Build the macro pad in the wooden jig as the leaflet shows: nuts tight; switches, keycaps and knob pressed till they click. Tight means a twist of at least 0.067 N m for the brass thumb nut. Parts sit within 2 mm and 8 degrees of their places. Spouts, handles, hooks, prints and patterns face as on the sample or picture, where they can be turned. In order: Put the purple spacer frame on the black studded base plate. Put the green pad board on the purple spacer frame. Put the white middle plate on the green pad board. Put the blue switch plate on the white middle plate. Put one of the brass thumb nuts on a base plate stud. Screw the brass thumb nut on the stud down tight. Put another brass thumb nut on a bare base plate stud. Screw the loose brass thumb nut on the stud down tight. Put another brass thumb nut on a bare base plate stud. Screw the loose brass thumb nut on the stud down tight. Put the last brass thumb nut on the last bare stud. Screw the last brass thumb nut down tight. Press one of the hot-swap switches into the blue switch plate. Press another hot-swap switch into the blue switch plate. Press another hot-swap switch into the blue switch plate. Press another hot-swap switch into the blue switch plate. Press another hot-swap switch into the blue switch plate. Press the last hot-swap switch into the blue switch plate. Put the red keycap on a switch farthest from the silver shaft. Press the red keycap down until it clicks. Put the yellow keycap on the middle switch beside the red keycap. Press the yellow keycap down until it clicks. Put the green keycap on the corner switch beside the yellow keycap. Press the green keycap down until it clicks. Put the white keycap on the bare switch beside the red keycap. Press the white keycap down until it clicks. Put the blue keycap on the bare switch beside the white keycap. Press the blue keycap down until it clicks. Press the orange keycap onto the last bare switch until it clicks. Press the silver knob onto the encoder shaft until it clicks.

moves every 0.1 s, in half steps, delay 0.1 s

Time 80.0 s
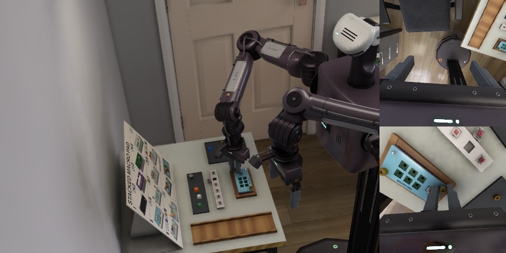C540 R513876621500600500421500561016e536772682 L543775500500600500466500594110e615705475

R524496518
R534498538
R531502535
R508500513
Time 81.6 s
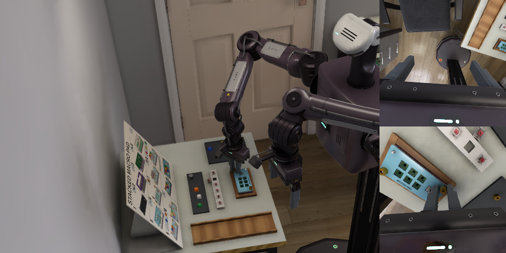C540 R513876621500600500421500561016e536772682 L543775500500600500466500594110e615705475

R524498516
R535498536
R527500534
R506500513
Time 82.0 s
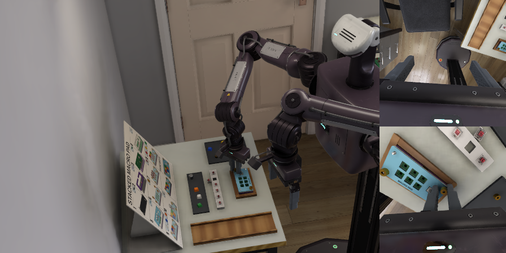C540 R515876623499600500421499561017e539772685 L543776500500600500466500594110e615705475

R485500483
R472498462e460504466
R482498469e467498471
R501498490e488496490
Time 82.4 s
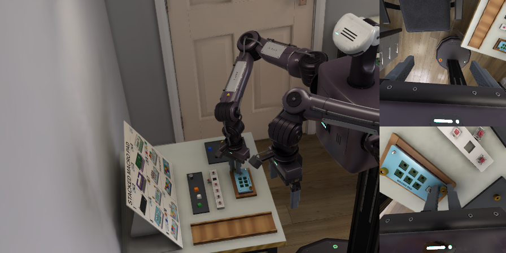C540 R513876621500600500421500561016e536772682 L543775500500600500466500594110e615705475

R524498518e515496513
R535498536e533496529
R528500532
R506500513
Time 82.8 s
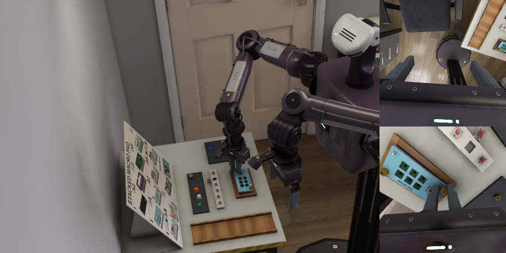C540 R515876623499600500421500561017e539771684 L543776500500600500466500594110e615705475

R484500484
R472498464
R483498467
R504498489
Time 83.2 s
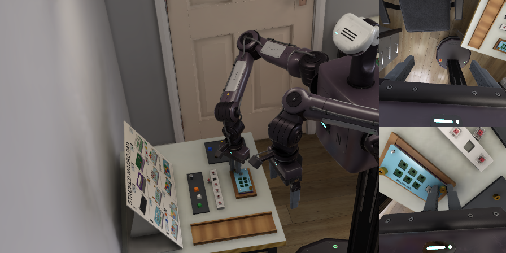C540 R513876622500600500421500561016e536772682 L543775500500600500466500594110e615705475

R524498518
R535498536
R530500532
R508500515
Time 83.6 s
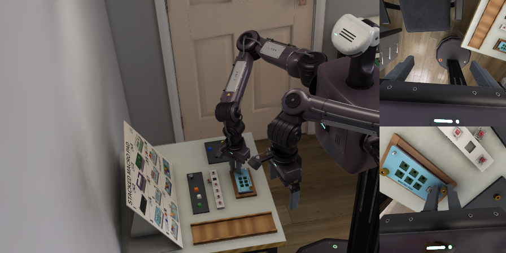C540 R515876623499600500421499561017e539771685 L543775500500600500466500594110e615705475

R493500496
R485500481500500500490
R490500484
hold
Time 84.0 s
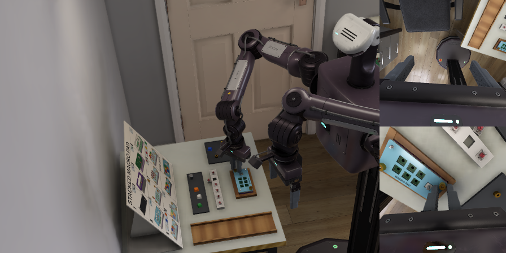C540 R514876624500600500421500561016e538771684 L543775500500600500466500594110e615705475

hold
hold
hold
R504498501501506498500
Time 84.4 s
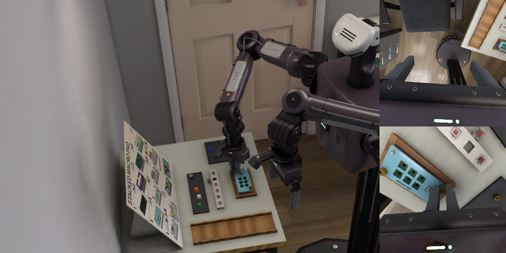C540 R514876623499600500421500561011e538772684 L543775500500600500466500594110e615705475

R504498499501542498500
R504498499500580500500
R504498499500596500500
R504498499500598500500
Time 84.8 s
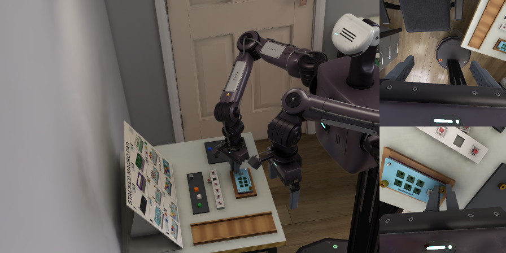C540 R514876623500600500444500583011e538772684 L543775500500600500466500594110e615705475

R504498499500600500500e495498496
R504498499500598500500
R504498499500578500500
R504498499500554500500
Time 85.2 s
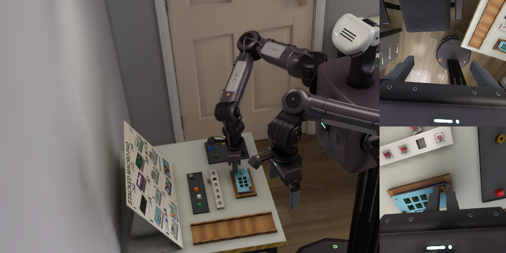C540 R514876623499600500514500599011e538772684 L543775500500600500466500594110e615705475

R503498499500530500500
hold
hold
hold
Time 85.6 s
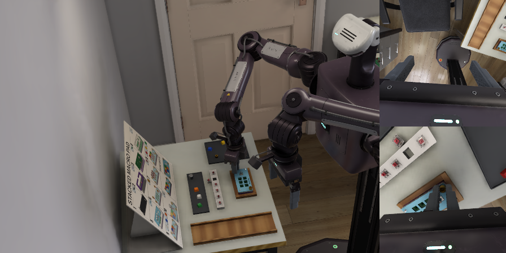C540 R514876623500600500538500592012e538773684 L543775500500600500466500594110e615705475

hold
hold
R500498500
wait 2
R501498498500520500500
R501498498500536500500
R501498498500526500500
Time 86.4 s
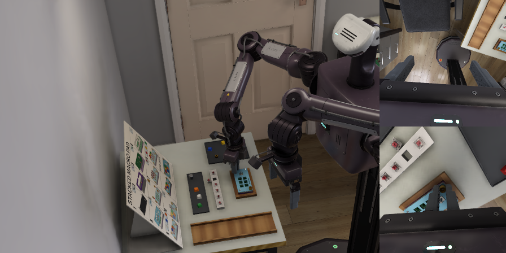C540 R514876623500600500547500588012e538773684 L543775500500600500466500594110e615705475

R501498498500510500500
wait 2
R503498499500500500510
R503498499500500500505
hold
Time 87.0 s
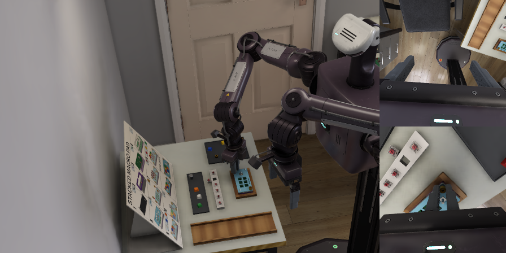C540 R514876623500600500554500584012e538773684 L543775500500600500466500594110e615705475

hold
hold
hold
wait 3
R502482501
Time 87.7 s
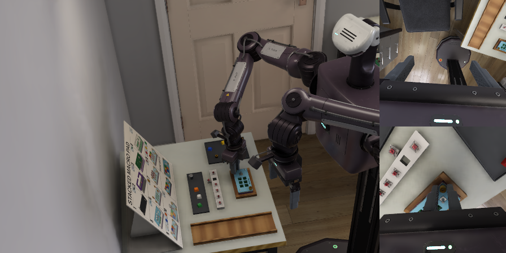C540 R514876623500600500554500584017e538773684 L543775500500600500466500594110e615705475

R500466506499498502507
R488456525499490502500
R473454546500482500500
R455470568500474500500
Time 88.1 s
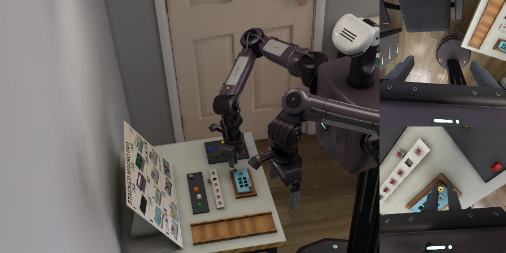C540 R511869627499600500549500587017e541771686 L543775500500600500466500594110e615705475

R444490585500468500500
R443510587500468500500
R450524577500472500500
R469538551502480501500
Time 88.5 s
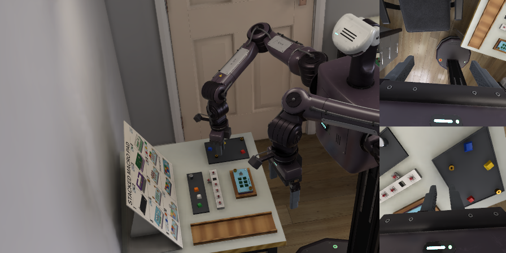C540 R499868644500600499529501596024e548768691 L543775500500600500466500594110e615705475

R486542523502490501500
R498534506
R503520499
R504508499
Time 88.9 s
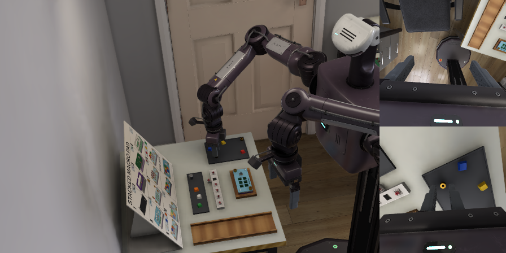C540 R496877650500600500522500598024e546770690 L543775500500600500466500594110e615705475

hold
hold
hold
R501502498
R501506498
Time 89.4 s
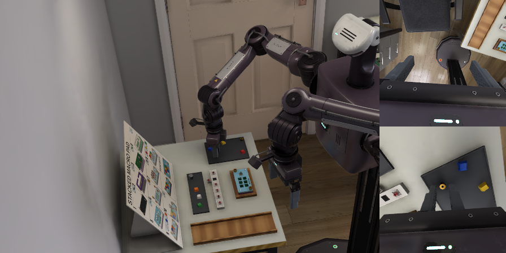C540 R496877650500600500522500598024e546770690 L543775500500600500466500594110e615705475

R503510499
R503512499
R502510501
R502506501
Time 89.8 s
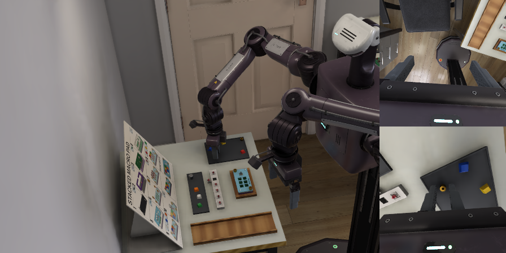C540 R496880650500600500522500598024e545771689 L543775500500600500466500594110e615705475

hold
hold
R503498499500500500484
hold
hold
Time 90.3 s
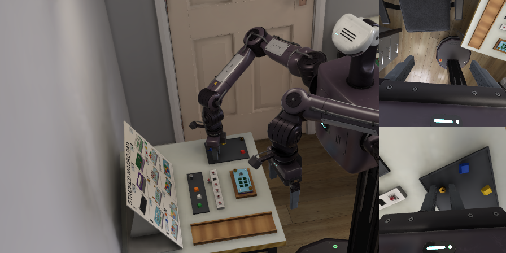C540 R496881650500600500522500598024e545771689 L543775500500600500466500594110e615705475

hold
hold
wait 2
R503498499499500502505
hold
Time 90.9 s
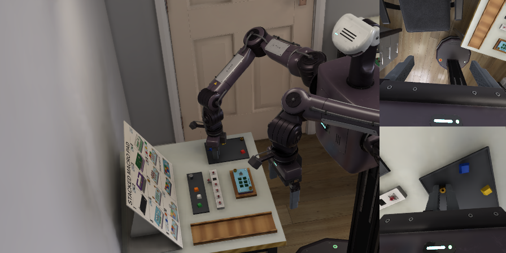C540 R496881650500600500522500598011e545772689 L543775500500600500466500594110e615705475

R503498499500500500500
hold
hold
hold
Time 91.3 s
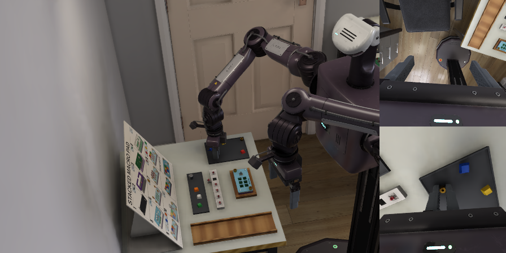C540 R496881650500600500522500598011e545771689 L543775500500600500466500594110e615705475

hold
R503478499
R504458495500498500500
R512440476500488500500
R522432450500476500500
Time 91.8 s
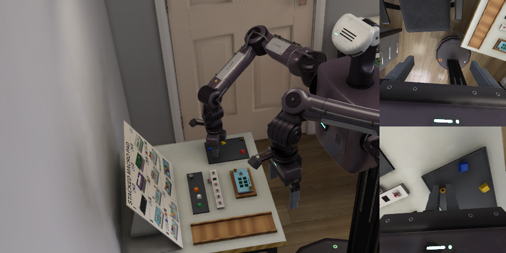C540 R496877649500600500521500598011e546770690 L543775500500600500466500594110e615705475

R534452419500462500500e477492486
R544480394500448500500e455500469
R548496383502442501500
R548500381500442500500
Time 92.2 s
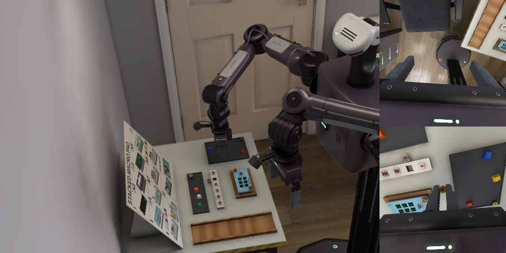C540 R503867633500600500493500600011e543769688 L543775500500600500466500594110e615705475

R548500383500444500500
R548500389500446500500
R540502408498454499500e445510430
R531504430498466499500
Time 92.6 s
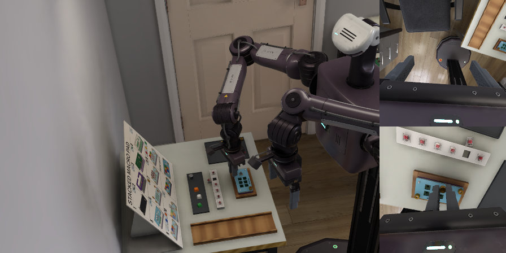C540 R513867607499600500451499587011e529773674 L543775500500600500466500594110e615705475

R517510461500480500500
R508514488
R503510499
hold
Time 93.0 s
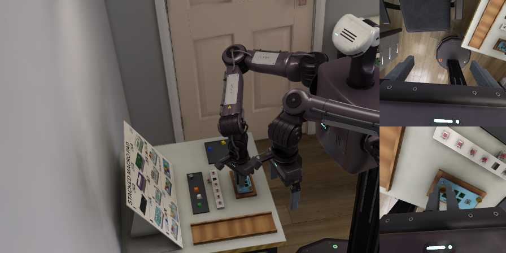C540 R517869597500600500437500578011e523774665 L543775500500600500466500594110e615705475

hold
hold
R503504499
R501510498
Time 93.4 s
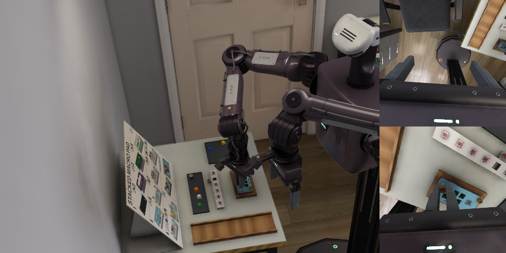C540 R517870597500600500437500578011e523775665 L543775500500600500466500594110e615705475

R501514498
R502516501
R502514501
R502512501
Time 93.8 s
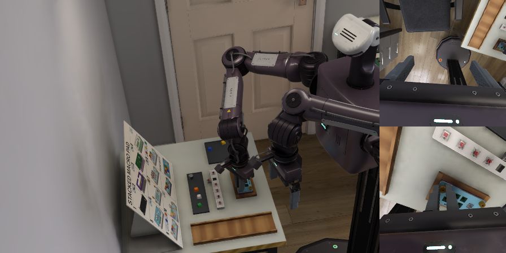C540 R517874597500600500437500578011e522776665 L543775500500600500466500594110e615705475

R502508501
R502506501
hold
hold
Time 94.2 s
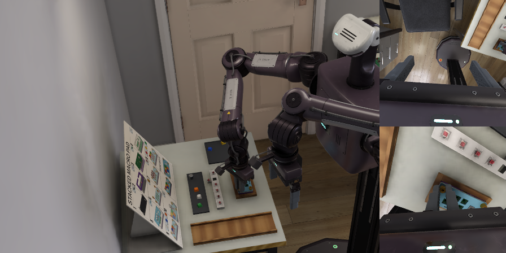C540 R517875597500600500437500578011e522777664 L543775500500600500466500594110e615705475

R502500501500548500500
R502500501500598500500
R503500499500616500500
R503500499500616500500e502510501
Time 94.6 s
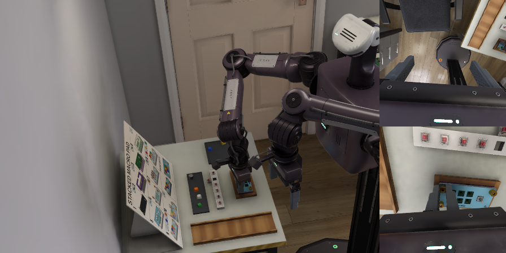C540 R517875597500600500480500598011e523778665 L543775500500600500466500594110e615705475

R503500499500616500500
R503500499500608500510
R503500499500566500505
R503500499500522500500
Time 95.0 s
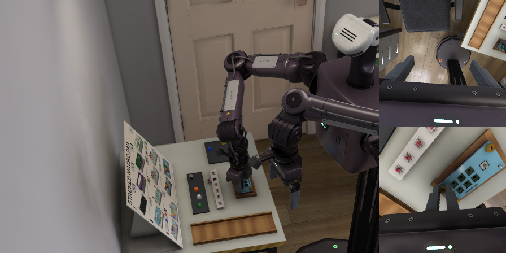C540 R517875597500600500558500582011e524781665 L543775500500600500466500594110e615705475

hold
R503498499
R513500494
R523502488
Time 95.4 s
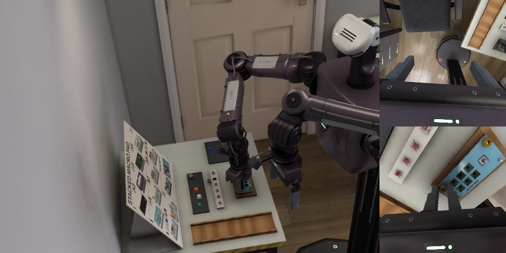C540 R517876597500600500561500579016e524782665 L543775500500600500466500594110e615705475

R519502493
R507500504
R485500520
R467500531
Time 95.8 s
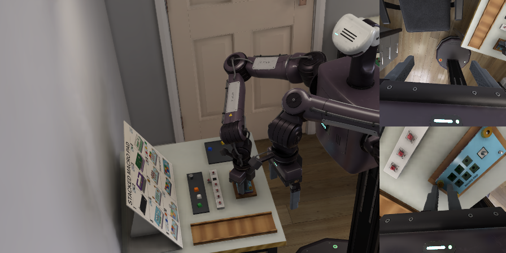C540 R520876596500600500561500579016e524782664 L543775500500600500466500594110e615705475

R472500523
R491500503
R516498482e488500484
R537498470e486504479
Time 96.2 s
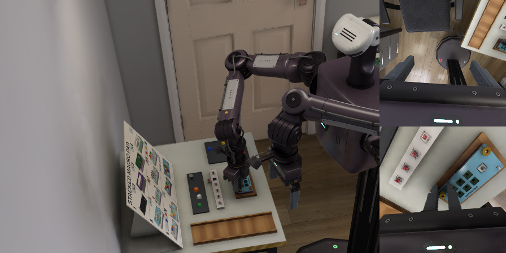C540 R515876599500600500561500579016e525781667 L543775500500600500466500594110e615705475

R531498481e492504487
R515498500
R485498520
R465500531
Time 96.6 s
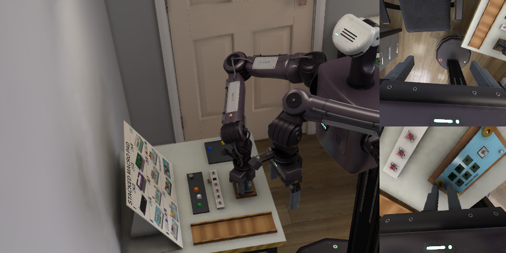C540 R520876596500600500561500579017e524782664 L543775500500600500466500594110e615705475

R469500524
R491500501
R516500482
R537498470
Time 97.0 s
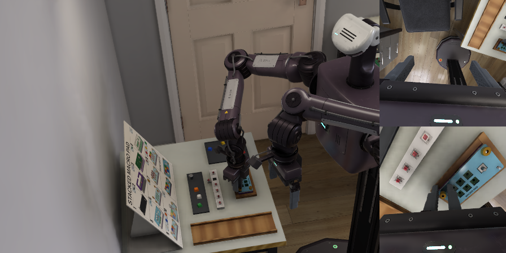C540 R515876599500600500561500579016e525781667 L543775500500600500466500594110e615705475

R533498481
R514498502
R485498520
R466500529
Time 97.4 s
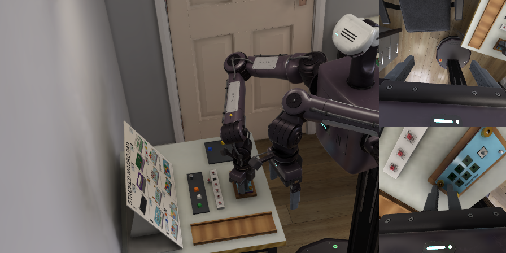C540 R520876596500600500561500579017e524782665 L543775500500600500466500594110e615705475

R469500524
R491500503
R517498480
R537498470
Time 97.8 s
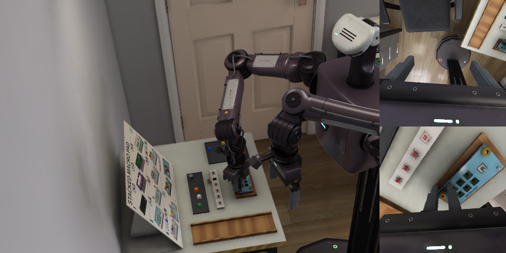C540 R515876599500600500561500579016e525781667 L543775500500600500466500594110e615705475

R533498481
R514498502
R485500520
R465500531
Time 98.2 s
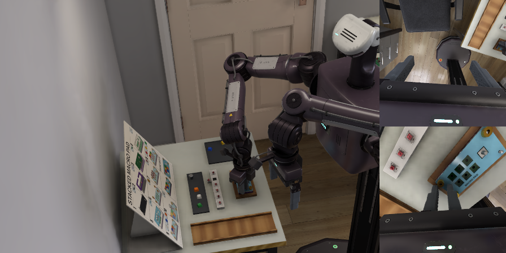C540 R520876596500600500561500579017e524782665 L543775500500600500466500594110e615705475

R469500524
R491500503
R517498480
R537498470e486504479
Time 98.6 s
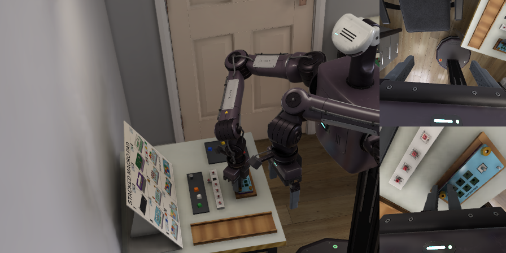C540 R515876599500600500561500579016e525781667 L543775500500600500466500594110e615705475

R531498482
R512498502
R485498520
R467500531
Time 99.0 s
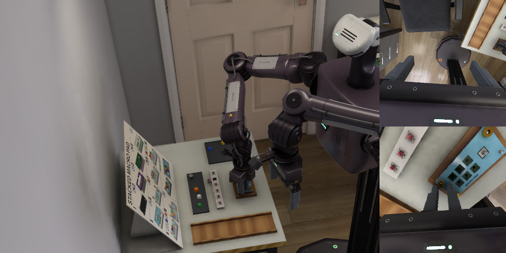C540 R520876596500600500561500579017e524782664 L543775500500600500466500594110e615705475

R472500523
R491500503
R516500482
R537498470
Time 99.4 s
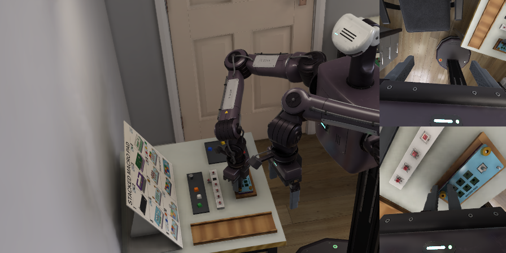C540 R515876599500600500561500579016e525781667 L543775500500600500466500594110e615705475

R531498481
R512498502
R487498521
R467500531
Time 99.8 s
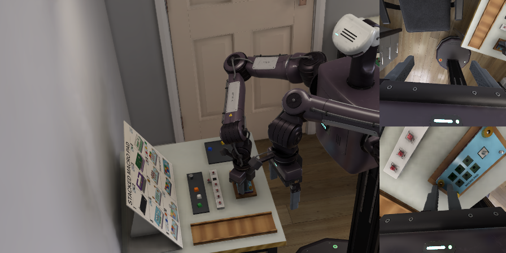C540 R520876596500600500561500579016e524782665 L543776500500600500466500594110e615705475

R469500524
R491500503
R516498482
R535498469
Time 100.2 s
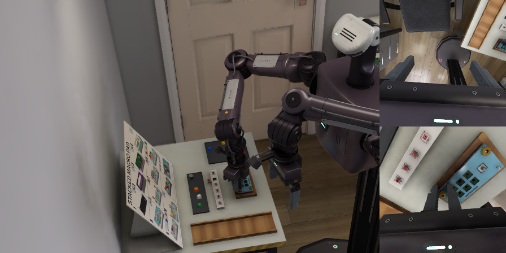C540 R515876599500600500561500579016e525781667 L543775500500600500466500594110e615705475

R528498477
hold
hold
R502500501
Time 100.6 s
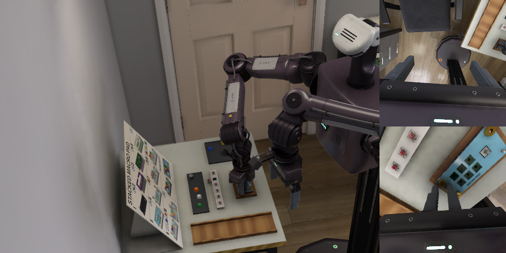C540 R520876595500600500561500579016e523783664 L543775500500600500466500594110e615705475

hold
R505498504
R503498509
R485498520
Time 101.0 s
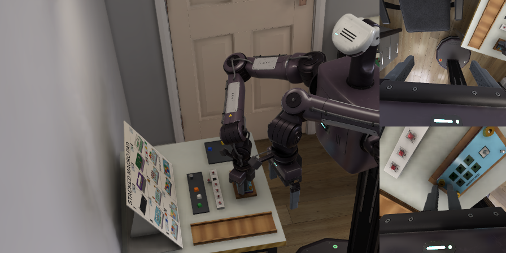C540 R520876595500600500561500579016e524783664 L543775500500600500466500594110e615705475

R468498530
R472500523
R491500503
R516498482e488500484
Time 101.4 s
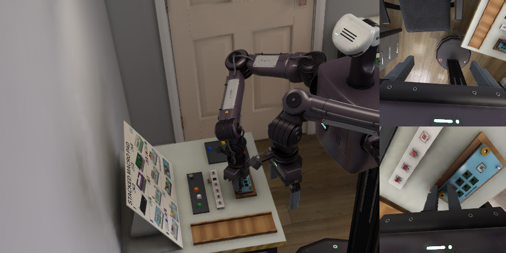C540 R515876599500600500561500579016e525781667 L543775500500600500466500594110e615705475

R534498471e486506477
R531498481e492504487
R515500500
R485500520
